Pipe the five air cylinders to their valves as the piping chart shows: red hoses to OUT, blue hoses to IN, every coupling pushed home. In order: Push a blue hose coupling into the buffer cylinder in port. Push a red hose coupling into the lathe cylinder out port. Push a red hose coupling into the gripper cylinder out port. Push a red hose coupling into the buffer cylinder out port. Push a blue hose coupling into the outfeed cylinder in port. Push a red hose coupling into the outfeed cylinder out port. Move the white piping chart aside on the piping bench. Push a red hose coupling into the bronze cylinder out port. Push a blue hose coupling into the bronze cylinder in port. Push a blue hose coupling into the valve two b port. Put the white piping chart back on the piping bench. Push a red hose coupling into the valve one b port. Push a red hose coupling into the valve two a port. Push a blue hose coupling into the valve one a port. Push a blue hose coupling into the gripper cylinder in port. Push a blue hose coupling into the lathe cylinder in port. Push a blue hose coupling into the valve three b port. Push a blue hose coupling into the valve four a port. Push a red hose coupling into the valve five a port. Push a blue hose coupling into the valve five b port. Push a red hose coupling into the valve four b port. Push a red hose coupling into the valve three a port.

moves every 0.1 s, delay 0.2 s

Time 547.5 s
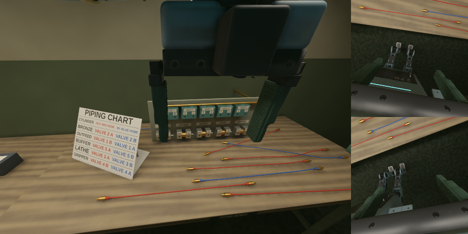C529 R581531281499600500600501501110e626494221 L512524282500600500600500501110e438490278

hold
B501498501
B505493503
B510486507
B515479510
B519473512
B522469514
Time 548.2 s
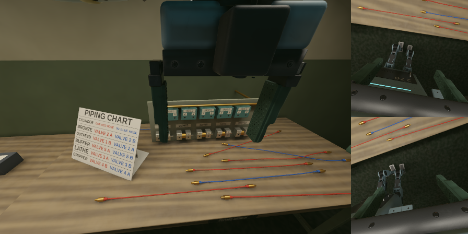C529 R581531281500600501600500501110e627494221 L512524282501600500600499500110e438490279

B524467515
B524467516
B522469515
B519472513
B516477511
